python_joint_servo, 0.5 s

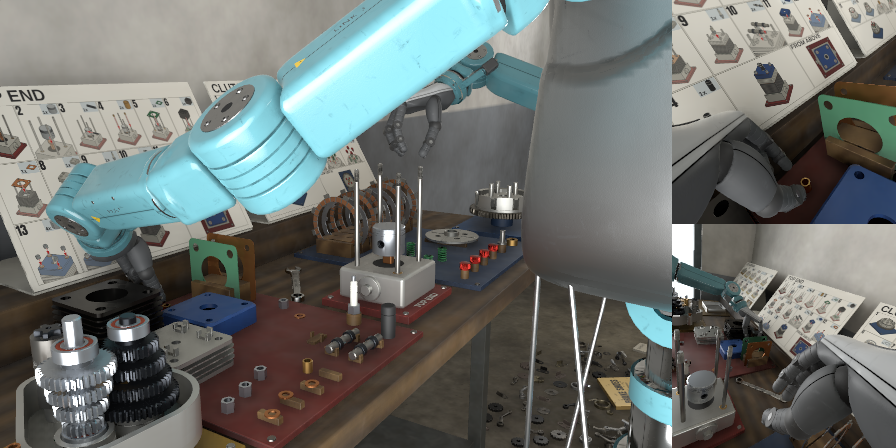R joints 52 12 -28 73 78 -82 -22, 516 -29 211, -32 39 -86, 52 84 19, 21, tips 15 29 125, 21 65 125, 4 65 125. L joints 32 46 -21 52 95 -49 -30, 540 436 41, 5 -44 -90, -100 4 -7, 11, tips 15 -28 124, 15 -66 125, 6 -44 75. Torso joints 369. Base. Camera -312 704 340, 80 -55 -23, -57 -82 -1
right.servo_j([0.901, 0.217, -0.484, 1.273, 1.353, -1.429, -0.382])
right.gripper.move(0.021)
right.move_thumb(0.015, 0.029, 0.125)
right.move_index(0.021, 0.065, 0.125)
right.move_middle(0.004, 0.065, 0.125)
left.servo_j([0.562, 0.802, -0.365, 0.906, 1.666, -0.851, -0.529])
left.gripper.move(0.011)
left.move_thumb(0.015, -0.028, 0.124)
left.move_index(0.015, -0.066, 0.125)
left.move_middle(0.006, -0.044, 0.075)
torso.move(0.369)
base.move(0.000, 0.000, 0.000)

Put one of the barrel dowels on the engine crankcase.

right.move_thumb(0.016, 0.029, 0.124)
left.servo_j([0.634, 0.712, -0.363, 0.726, 1.688, -0.906, -0.720])
left.gripper.move(0.012)
left.move_thumb(0.015, -0.029, 0.124)
left.move_middle(0.006, -0.043, 0.075)
